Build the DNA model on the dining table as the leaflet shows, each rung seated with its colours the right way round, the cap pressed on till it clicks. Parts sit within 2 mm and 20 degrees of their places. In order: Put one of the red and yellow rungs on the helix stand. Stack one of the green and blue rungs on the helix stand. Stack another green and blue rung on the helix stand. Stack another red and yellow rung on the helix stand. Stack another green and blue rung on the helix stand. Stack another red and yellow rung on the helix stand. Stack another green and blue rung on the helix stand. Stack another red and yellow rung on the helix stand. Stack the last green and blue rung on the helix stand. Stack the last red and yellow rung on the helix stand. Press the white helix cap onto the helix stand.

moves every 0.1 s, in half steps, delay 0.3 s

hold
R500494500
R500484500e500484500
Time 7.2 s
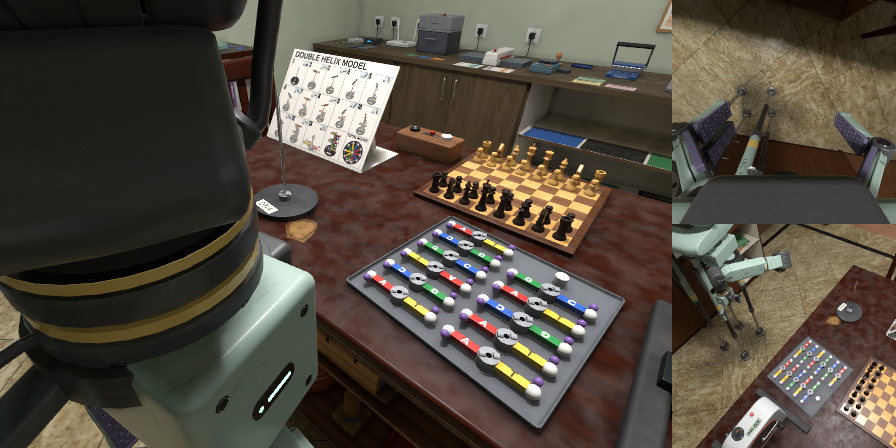C535 R486557271500600500586500449120e443521347

R500472500e500472500
R500472500e500470500
R500486500e500484500
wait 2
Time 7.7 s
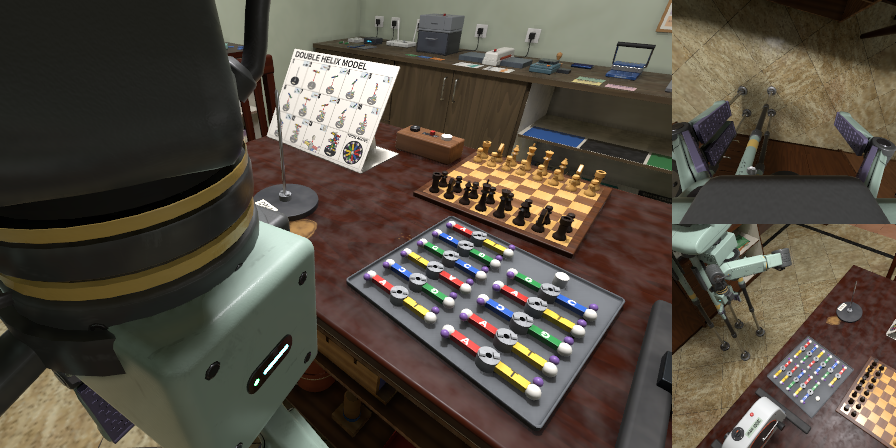C535 R486553271500600500586500449120e443518346

hold
hold
B502499500
B510497500
B523493500
B537489500
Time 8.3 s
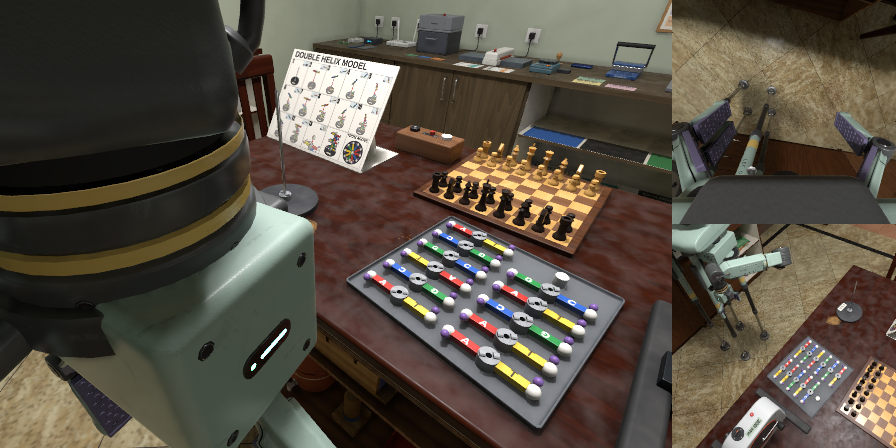C535 R486552271500600500586500449120e443516347

B548485500
B556483500
B561481500
B564481500
B563481500
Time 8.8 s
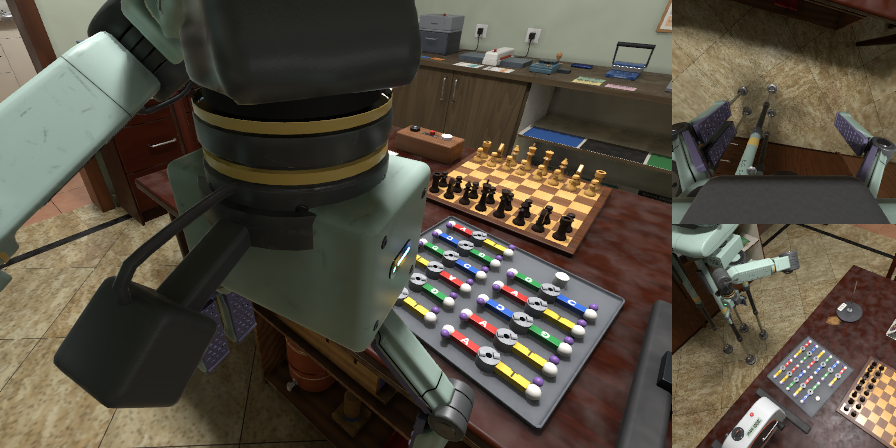C535 R499552282500600500586500449120e454516356

B559482500
B550484500
B542487500
B530491500
B517495500
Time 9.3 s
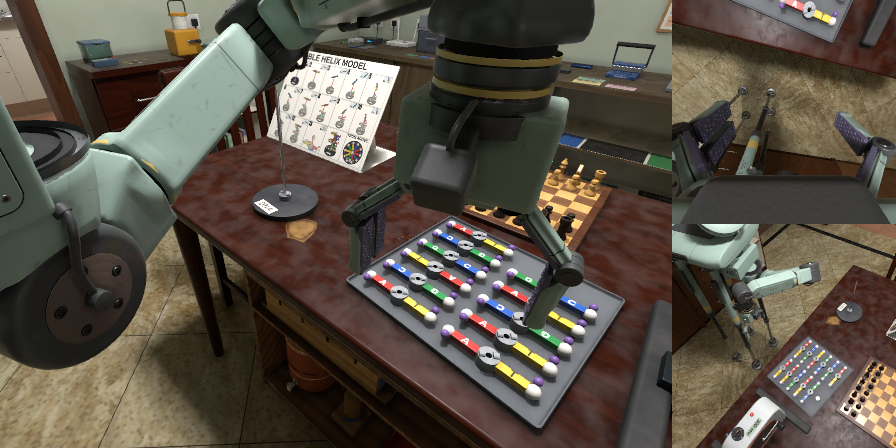C535 R523552304500600500586500449120e478516378

hold
hold
hold
hold
hold
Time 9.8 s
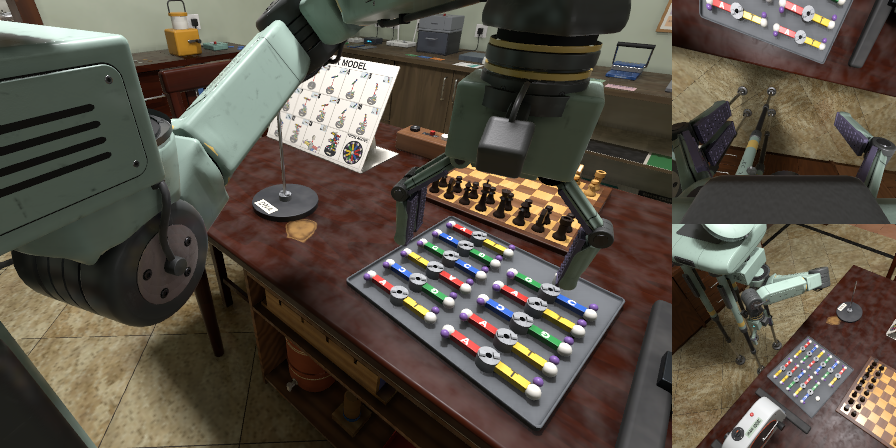C535 R532552312500600500586500449120e489516388

hold
hold
R500508507502494499496
R502520519503484498482
R502540536506468498500
R502558553508454497471
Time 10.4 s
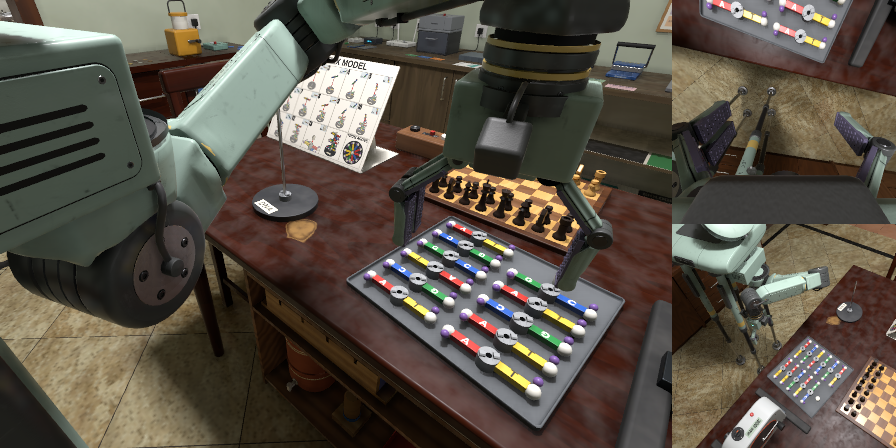C535 R531552312500600500586500449120e489516387

R503574568510442497500
R503584578513434498470
R504584579514432499500
R503586580514430499470
R503586580516430501500
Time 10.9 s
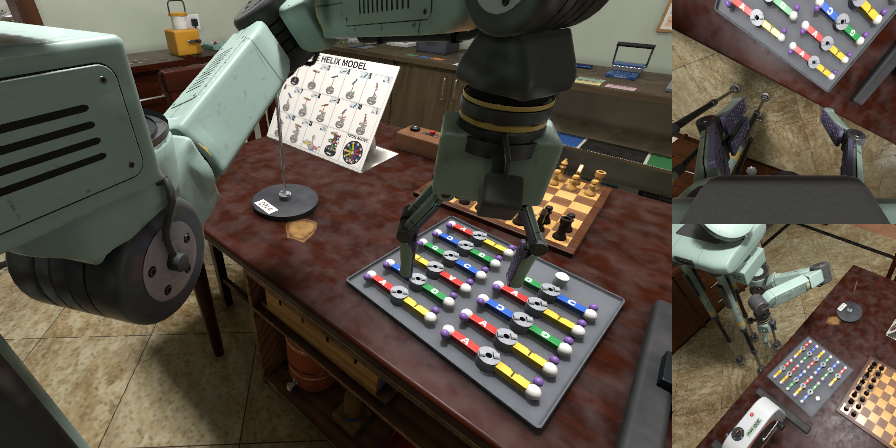C535 R532564322501600506598500478087e480517391

R502586579515432504475e491522512
R503578570512438503500e500532513
R504568562511446504488e503526510
R502546543508462504500e502508503
R500530527504474502500e501506502
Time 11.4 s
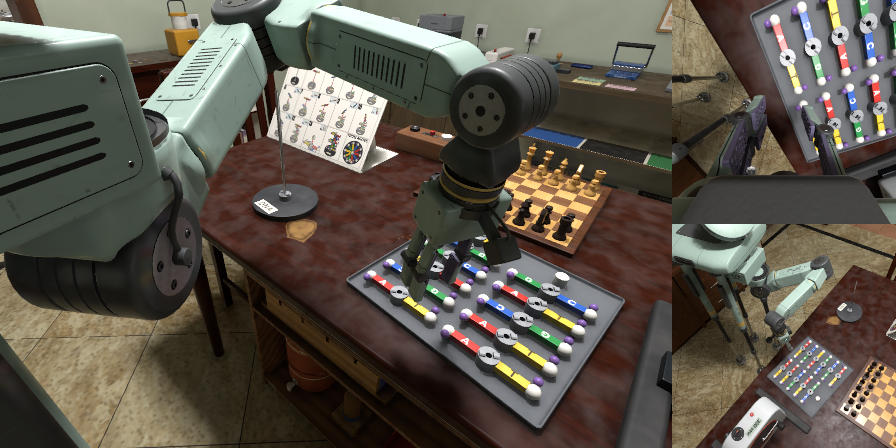C535 R533586343492598517592500539041e473518394

R500512513503488500500e500502500
hold
hold
hold
hold
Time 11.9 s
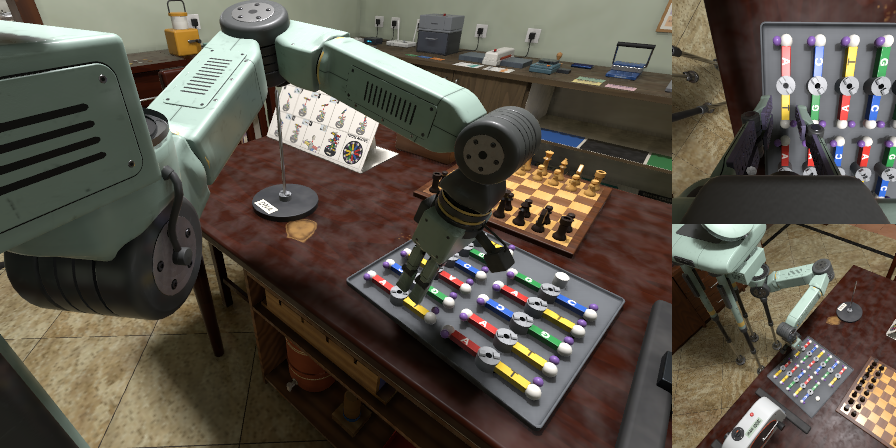C535 R533598353484597519575500566029e473522396

hold
R503512500
R503526500
R503542500
R503546500
R503542500
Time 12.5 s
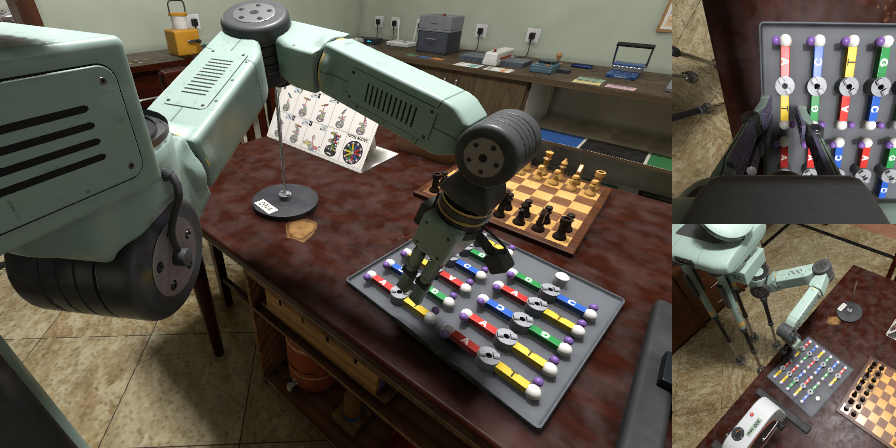C535 R533599353484597519576500566029e473522396

R502532499
R500518500
R500508500
hold
hold
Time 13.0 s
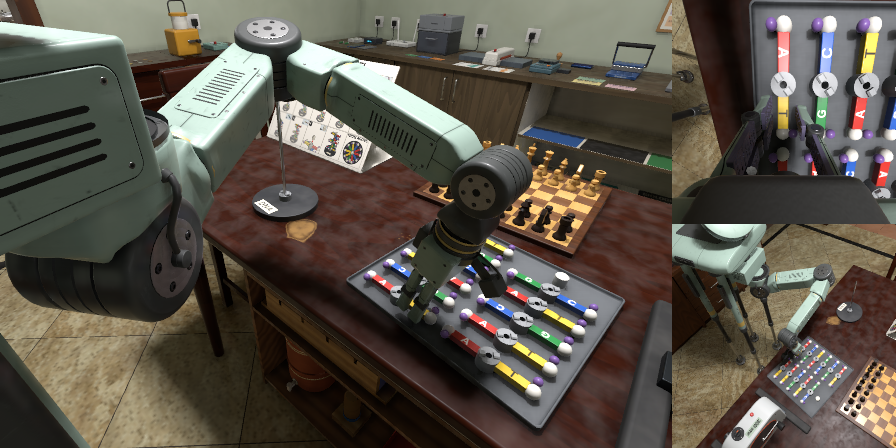C535 R534609353483597519576500566029e476527396

R500500500500500500470
hold
hold
hold
hold
hold
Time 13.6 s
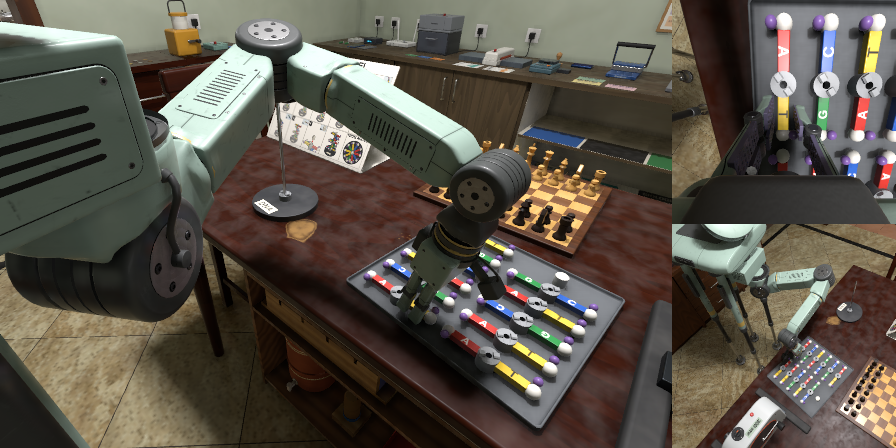C535 R534609353484597519576500566021e476528397

hold
hold
hold
hold
R500494500
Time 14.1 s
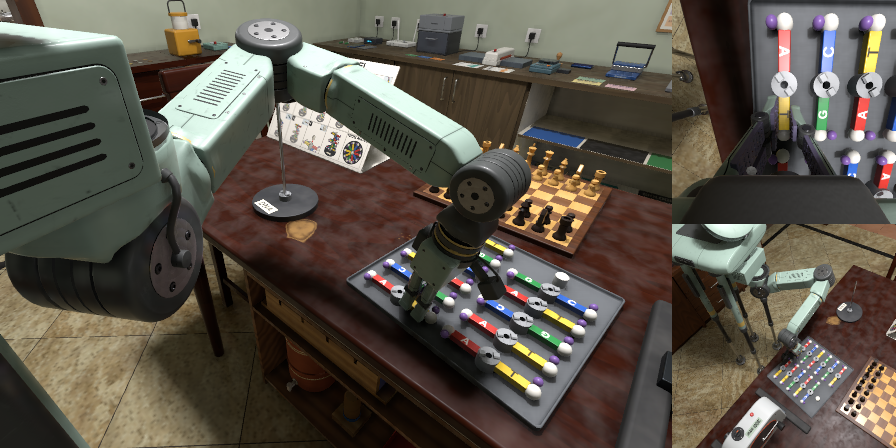C535 R534609353484597519576500566013e476528397

R500484500
R497466502
R492450509
R482434526
R468422541
R456416558
R448414567
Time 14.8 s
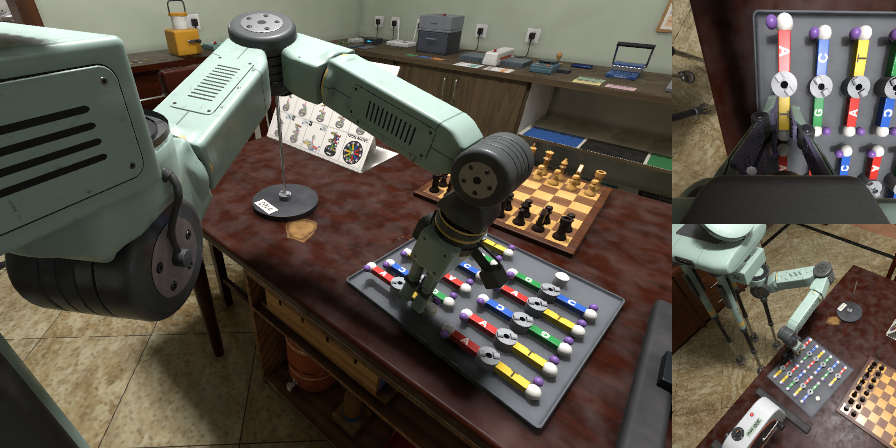C535 R533603354484597519576500565013e474524396

R442410576
R439410578
R440412577
R442412576e417490482
R439408578
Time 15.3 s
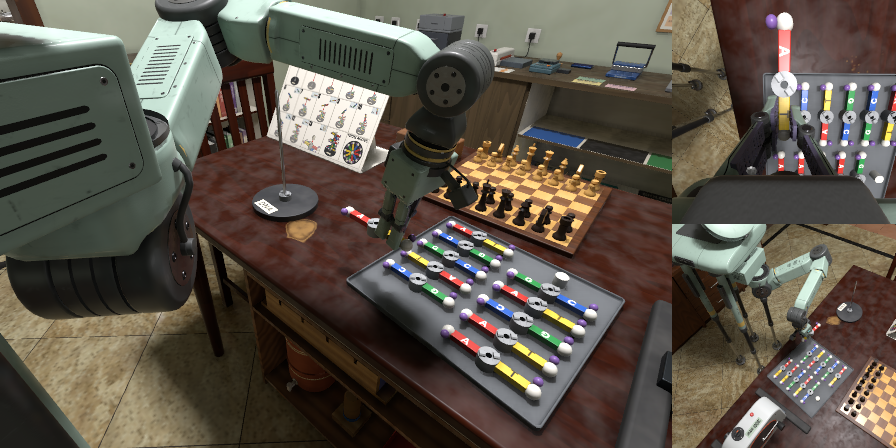C535 R522581369484597519576499565013e450515396

R440412577
R440412577
R442412576
R440420580
R438432581
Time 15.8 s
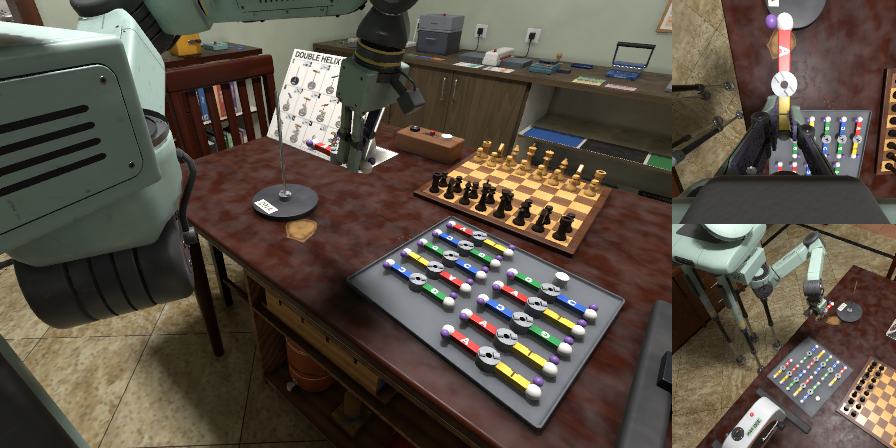C535 R507558389484597519576500565013e428512391

R436456585e461498482
R436478585e463498480
R433496588e460486470
R432504589e462492473
R437508582e472506486
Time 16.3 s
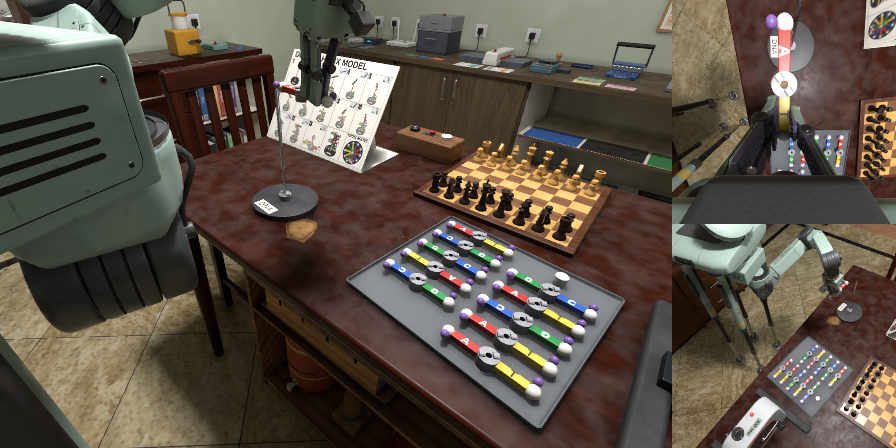C535 R491540409484597518576500565013e417511385

R447510570e480516497
R462508553
R477504532
R489502516
hold
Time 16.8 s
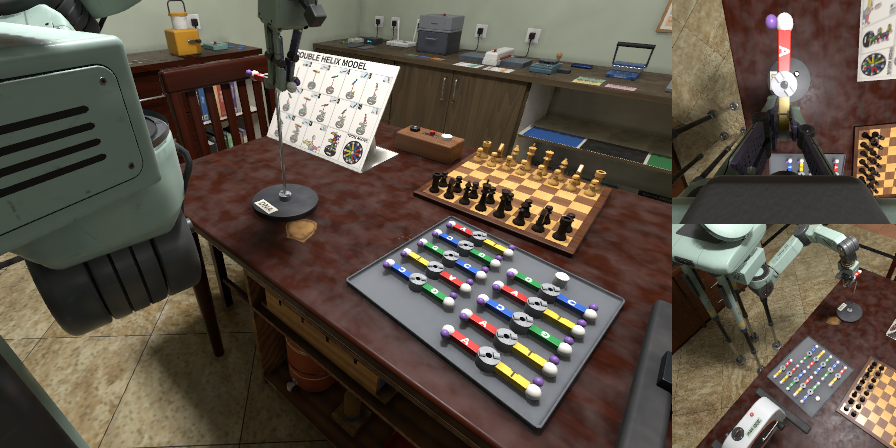C535 R475540430484597518576500566013e409511381

hold
hold
R506500498
R512500499
R519500498
R523500498
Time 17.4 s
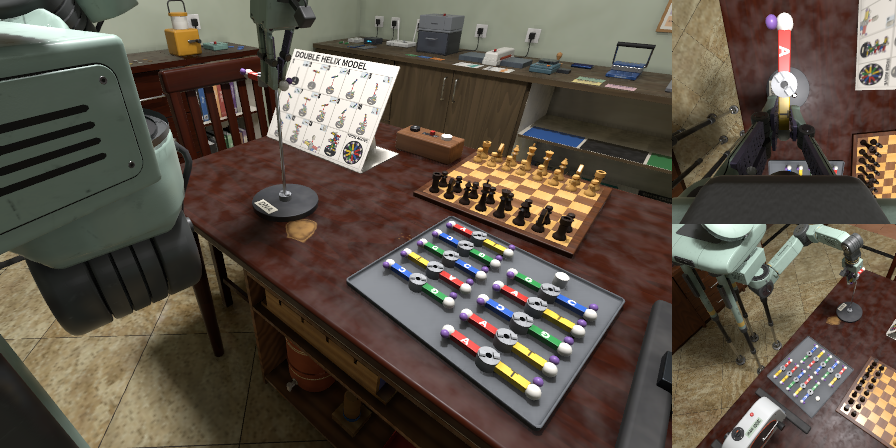C535 R472541434484597519576500566013e408512381

R522500499
R514500499
R507500500
hold
hold
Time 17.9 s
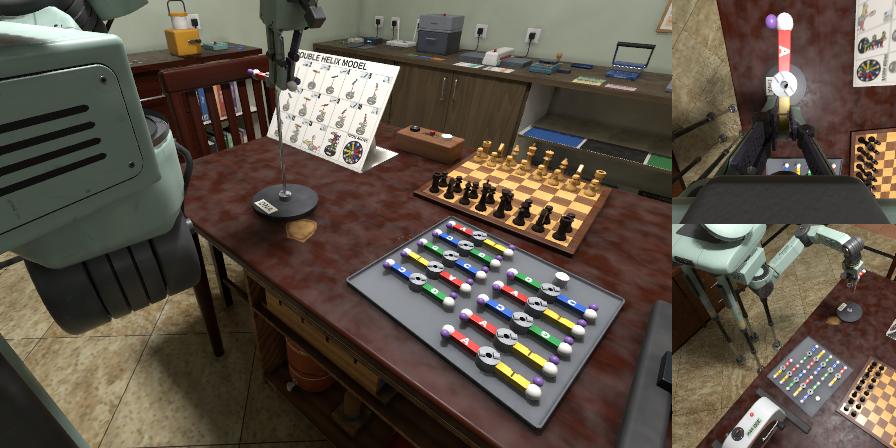C535 R476541434483597519576500566013e411512382

hold
R500502500
R500506500
R502510499
R502512499
R500512500500502500500
R500512500
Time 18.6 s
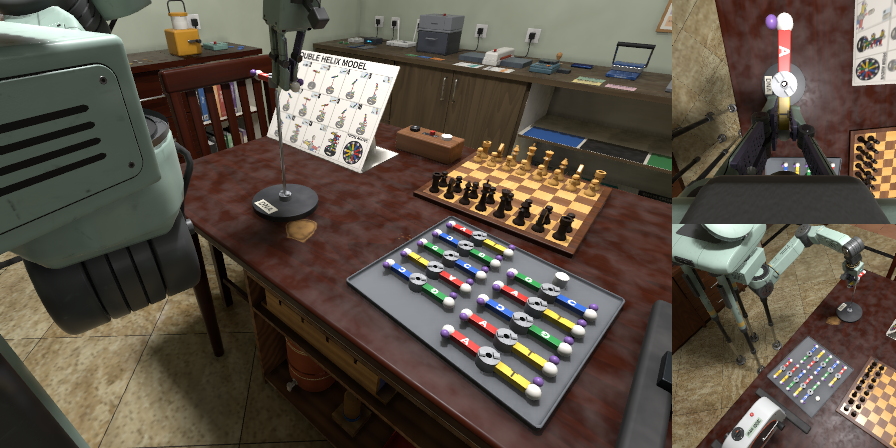C535 R477541434484597519576500566013e412512383

R500512500
R500510500
R500510500
R502510499
R502510499
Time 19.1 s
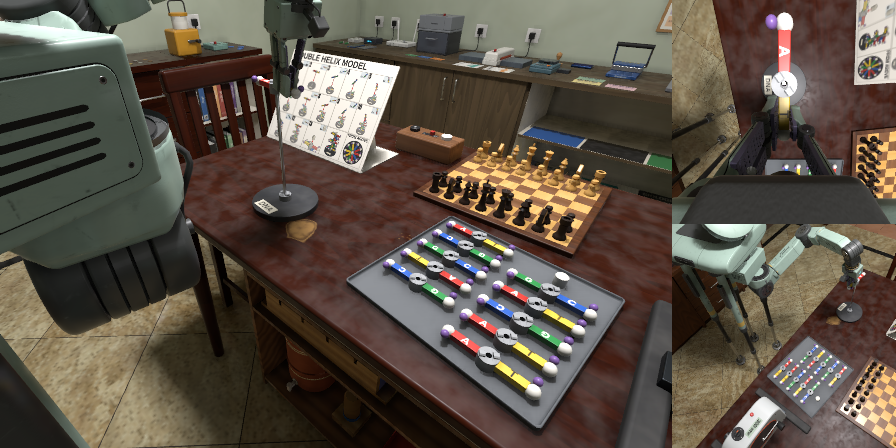C535 R477544434484597519576500565013e411513383

R502494499500500500500
hold
hold
hold
hold
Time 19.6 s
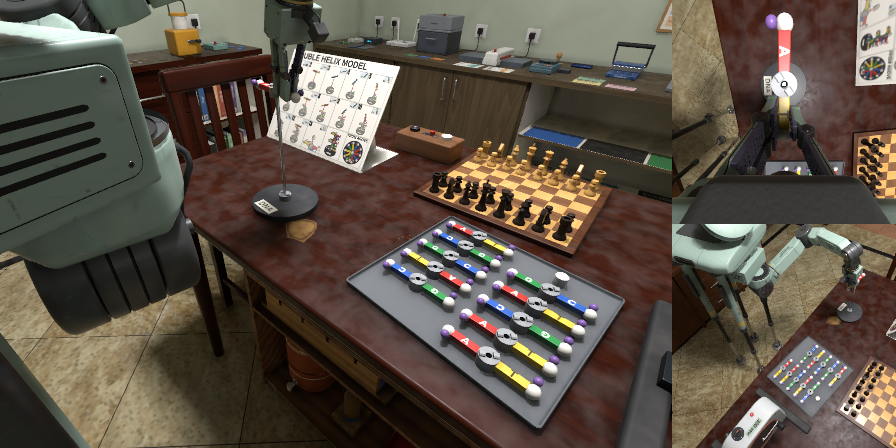C535 R477546434483597520576500565013e410514383

hold
R500500497499500498500
R500504497
R500506497
R502508499
hold
R500504497497500500500
hold
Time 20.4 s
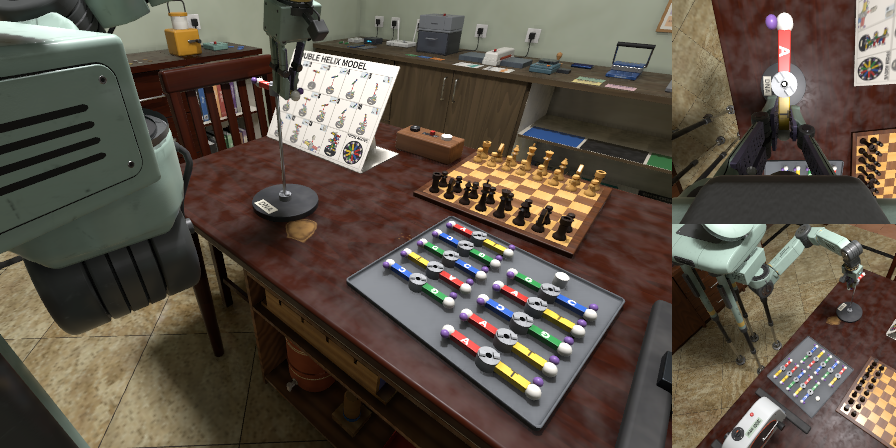C535 R477545434484597520576499565013e410513383

hold
R502510499
R502524499
R500546497
R500566497
R502586499
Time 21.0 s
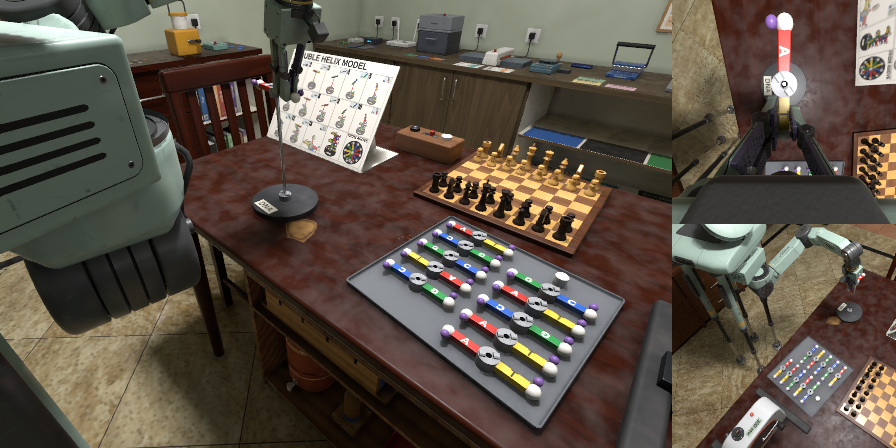C535 R477546434484597520576500565013e410514383

R502594499
R500600497
R500602497
R502600499
R502598499
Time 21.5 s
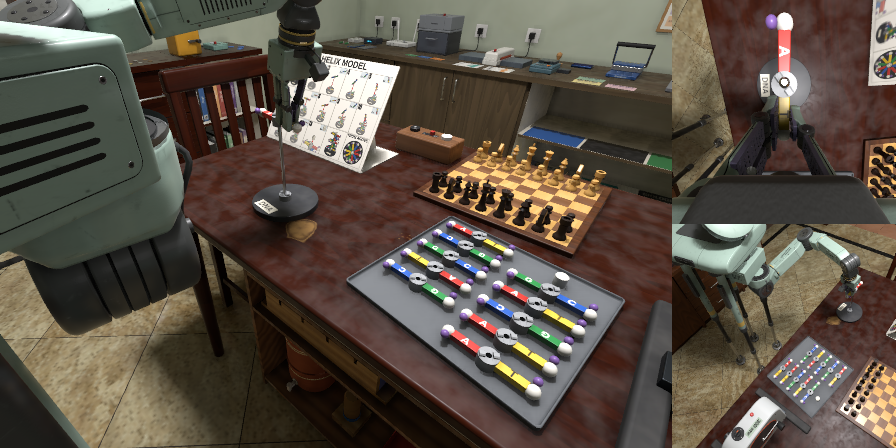C535 R477563434483597519576500565013e407522385

R500598497
R500594497
R500580497
R502564499
R500542497e497526502
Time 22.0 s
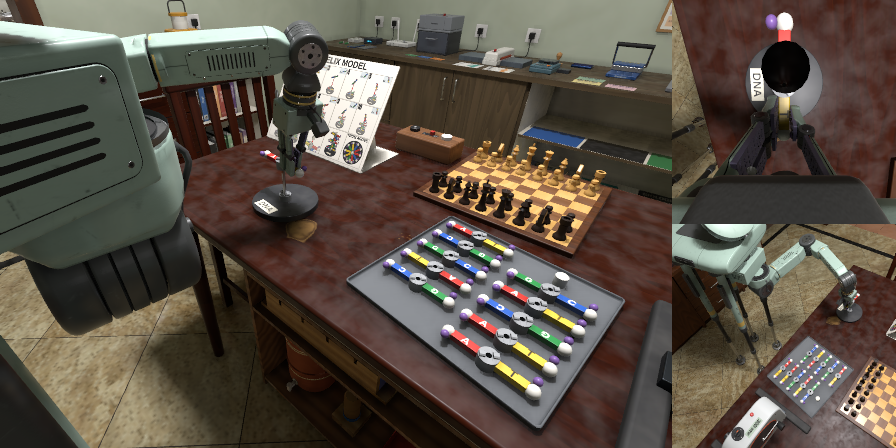C535 R477588434483597519576500565013e404533387

R500526497e500522503
R500512497
R502508499
hold
hold
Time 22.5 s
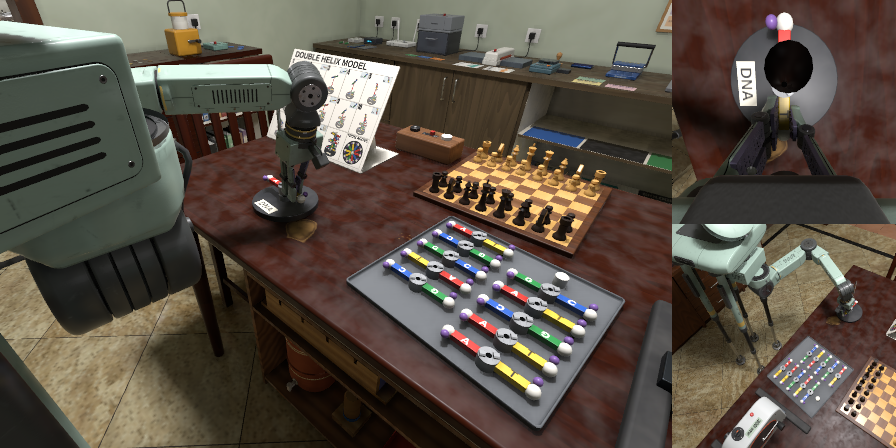C535 R477602434483597519576500565013e404541388

R500500500500500500500
hold
hold
hold
R500500500500500500513
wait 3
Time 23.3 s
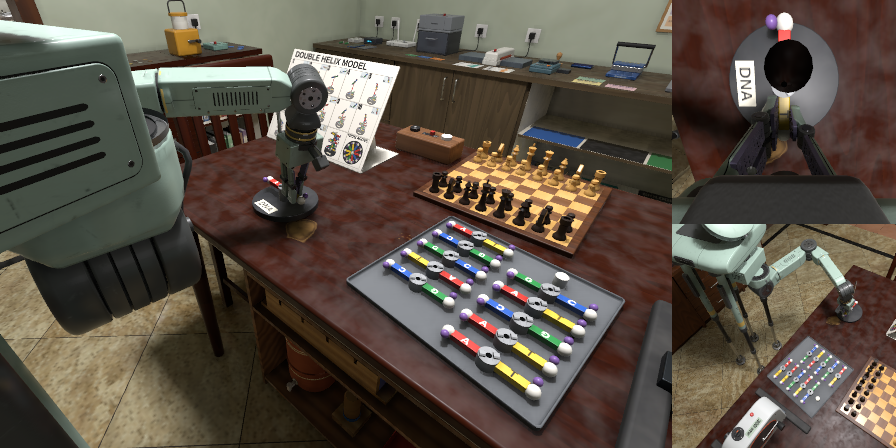C535 R477603434483597520576500565013e404541388

hold
R502496499
R504490495
R510474487499494498500
R520460480499484498503
R538450464498466501500e540460517
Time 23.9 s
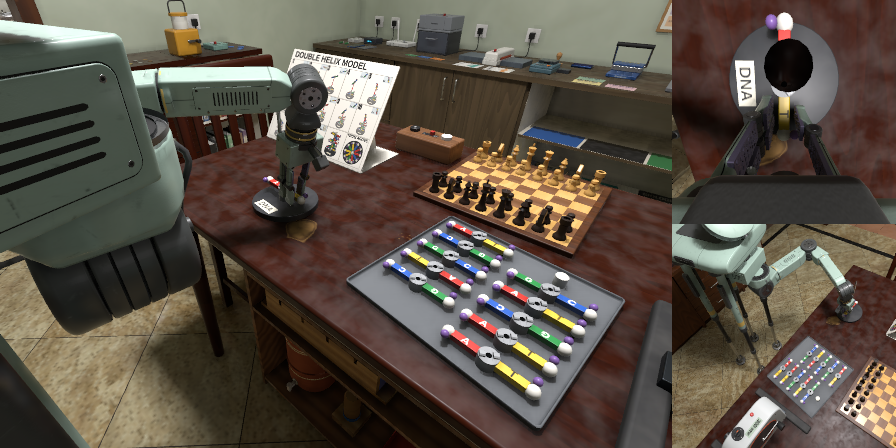C535 R477603434483597519576500565026e404541388

R559444448498448501500e560432520
R576450431500428500500e579434526
R587464420500412500500
R592486416498404501500
R598500414497400500500
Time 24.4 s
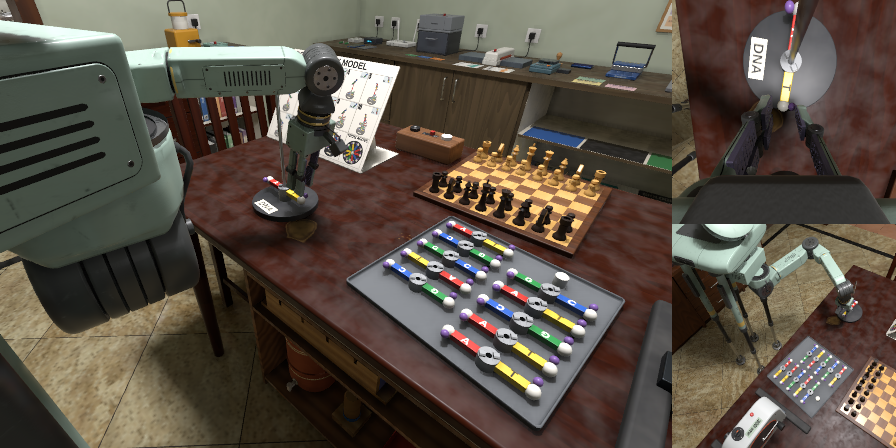C535 R485593426480597515560500580029e411533391

R595510414500400500500
R595512414500400500500
R598514411499398498500
R600514413500398497500
R598516414500400497500
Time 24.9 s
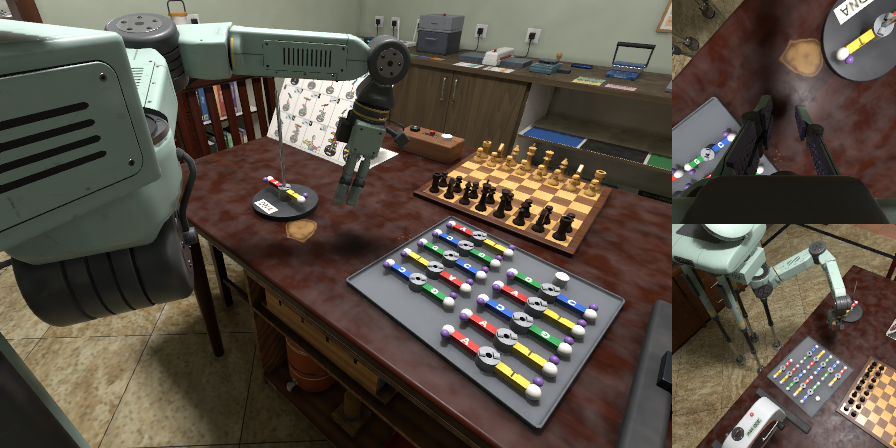C535 R508589405475597495481500598029e434526397

R596514415499400498500
R598514414499398498500
R596514415500400497500
R600514413500398497500e555500496
R598514417500402497500e556502495
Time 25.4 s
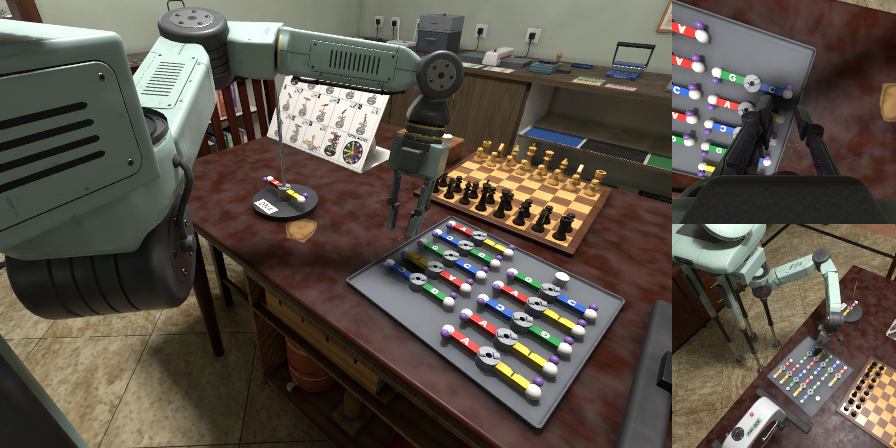C535 R533592382488597478412499547029e451524399

R592514423499408498500e559510496
R581510432500418497500e560500490
R560508450500440497500
R540504467500460497500
R519502486500478497500
